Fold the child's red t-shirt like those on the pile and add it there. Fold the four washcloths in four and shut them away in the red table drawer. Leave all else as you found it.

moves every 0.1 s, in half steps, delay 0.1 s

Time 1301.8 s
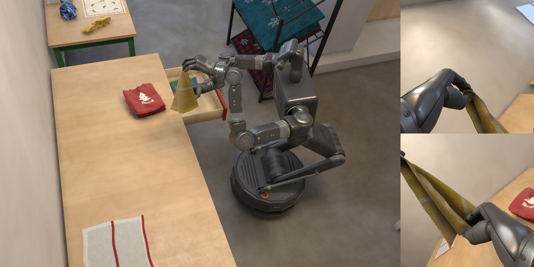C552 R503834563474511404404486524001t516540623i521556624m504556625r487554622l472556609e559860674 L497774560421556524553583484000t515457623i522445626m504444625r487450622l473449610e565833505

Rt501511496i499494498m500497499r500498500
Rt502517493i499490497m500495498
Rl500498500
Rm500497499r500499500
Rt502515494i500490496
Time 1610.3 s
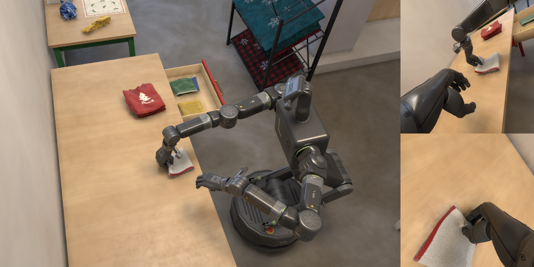C552 R480893506537591519419542460000t516542623i521557625m504556625r487552621l472553609e551836543 L525863459479597513582525448040t515480624i521426625m504426625r487425622l472423609e619823395

hold
R500496500498500501500t501516494i500489496e482500541
R497496499496500505500t501509497i500493498m500498499r500502500l500503500e467498566
R496496505497500506500t500498500i500500499m500502500r500507500l500506500e469498567
R499494503495500507500t499493501i500502500m500503500r500508500l500506500e480498549
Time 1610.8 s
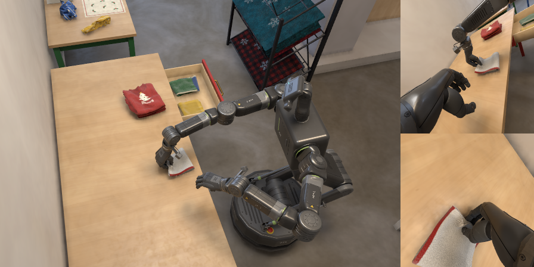C552 R479893505536592518418540459000t516542623i521557626m504556625r487553621l472555609e548836548 L525863459479597513582525448040t515480624i521426625m504426625r487425622l472423609e618824395

R500494500497500506500t499487501i500506500m500507500r500509500l500508500
R499494498495500507500t499490501i500504500m500503500r500504500l500505500
R499496498495500507500t500491501i500507500m500507501r500507500l500508500
R499496503495500507500t500498500i500502500m500502500r500503500l500504500
R498494501497500506500t500495500i500506500m500507500r500507500l500508500
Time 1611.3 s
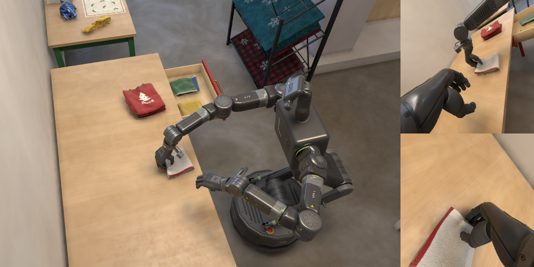C552 R478893505530594515416533458021t515528624i521565625m504565625r487565621l472566610e544836559 L525863459479597513582525448040t515480624i521426625m504426625r487425622l472423609e619824395

R497492502497500506500t500498500i500502500m500502500r500502500l500503500
R497492499497500506500t500493500i500507500m500507500r500507500l500507500
R496494500495500507500t500498500i500502500m500502500r500502500l500502500
R496494500496500509500t500493500i500507500m500507500r500507500l500506500
R495494499494500510500t500498500i500502500m500502500r500502500l500502500
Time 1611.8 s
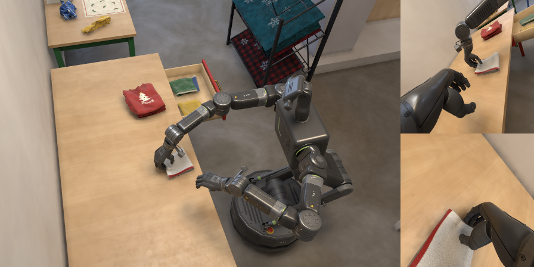C552 R477892504525596512414528457032t515524624i521570625m504570625r487571621l472573610e543835562 L525863459479597513582525448040t515480624i521426625m504426625r487425622l472423609e619824395

R495492499494500510500t500494500i500506500m500506500r500506500l500506500
R495492499494500510500t500498500i500502500m500502500r500502500l500502500
R497490499494500510500t500494500i500506500m500506500r500506500l500506500
R498486501494500510500t500498500i500502500m500502500r500502500l500502500
R504476502494500513500t500495500i500504500m500504500r500504500l500504499
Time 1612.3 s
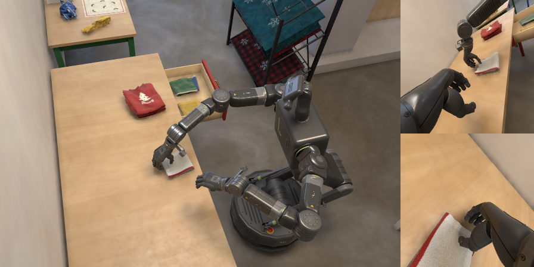C552 R475890503515599508412517456046t515517624i521578625m504578625r487578621l472580610e542834569 L525863459479597513582525448040t515480624i521426625m504426625r487425622l472423609e619824395

R507466505492500514500t500498500i500502500m500502500r500502500
R511456507492500514500t500496500i500503500m500503500r500503500l500503500e495474542
R511448507494500513500e499468538
R514452508494500513500i500502500m500502500r500502500l500502500e501470537
R517464509492500514500t500498500i500502500m500502500r500502500l500502500
